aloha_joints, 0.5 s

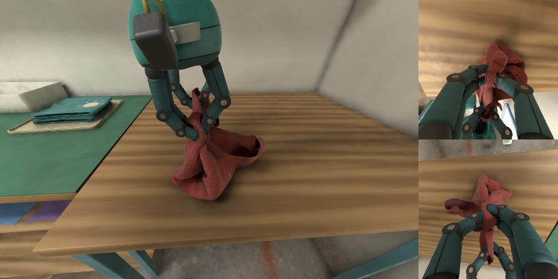R joints 96 27 -77 103 84 -93 1, 383 19 145, 11 -12 -99, -6 99 -13, 0, tips 0 -11 145, 12 4 146, -12 6 148. L joints 89 36 -70 82 -88 86 -22, 490 29 147, -5 -12 -99, 8 -99 12, 0, tips 0 10 146, 12 -6 147, -12 -5 147. Torso joints 483. Base. Head 0 36. Camera 196 0 254, 81 0 -58, 0 -100 0
[1.552, 0.631, -1.215, 1.438, -1.533, 1.497, -0.383, 0.00, 0.000, 0.010, 0.146, 0.012, -0.006, 0.147, -0.012, -0.005, 0.147, 1.681, 0.476, -1.346, 1.790, 1.471, -1.625, 0.015, 0.00, 0.000, -0.011, 0.145, 0.012, 0.004, 0.146, -0.012, 0.006, 0.148, 0.483, 0.000, 0.000, 0.000, 0.000, 0.621]

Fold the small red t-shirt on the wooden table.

[1.433, 0.724, -1.211, 1.510, -1.563, 1.396, -0.444, 0.00, 0.000, -0.019, 0.128, 0.012, 0.017, 0.134, -0.012, 0.016, 0.135, 1.660, 0.322, -1.416, 1.647, 1.409, -1.614, 0.024, 0.00, 0.000, 0.016, 0.130, 0.012, -0.015, 0.136, -0.012, -0.017, 0.134, 0.483, 0.000, 0.000, 0.000, 0.001, 0.621]
